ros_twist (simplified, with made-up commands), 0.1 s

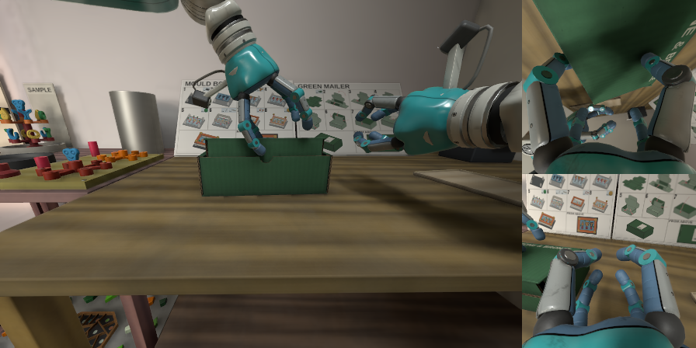R 489 -192 114, 97 23 -9, 11 -70 -70, 30, tips 0 -22 123, 22 0 123, 0 22 123, -22 0 123. L 483 -33 107, 14 -49 -86, 73 64 -25, 98, tips 0 57 123, 56 0 123, 0 -55 123, -55 0 123. Base. Head 0 17. Camera 171 0 125, 96 0 -30, 0 -100 0

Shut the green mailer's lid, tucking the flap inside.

right_twist: {linear: {x: 0.000, y: 0.000, z: 0.000}, angular: {x: 0.00, y: 0.00, z: 0.00}}
right_gripper: {position: 0.030}
right_thumb: {thumb_x: 0.000, thumb_y: 0.000, thumb_z: 0.000}
right_index: {index_x: 0.000, index_y: 0.000, index_z: 0.000}
right_middle: {middle_x: 0.000, middle_y: 0.000, middle_z: 0.000}
right_ring: {ring_x: 0.000, ring_y: 0.000, ring_z: 0.000}
left_twist: {linear: {x: -0.055, y: -0.002, z: -0.017}, angular: {x: -0.02, y: 0.46, z: 0.03}}
left_gripper: {position: 0.098}
left_thumb: {thumb_x: 0.000, thumb_y: 0.000, thumb_z: 0.000}
left_index: {index_x: 0.000, index_y: 0.000, index_z: 0.000}
left_middle: {middle_x: 0.000, middle_y: 0.000, middle_z: 0.000}
left_ring: {ring_x: 0.000, ring_y: 0.000, ring_z: 0.000}
cmd_vel: {linear: {x: 0.000, y: 0.000}, angular: {z: 0.00}}
head: {pan: 0.00, tilt: 0.00}
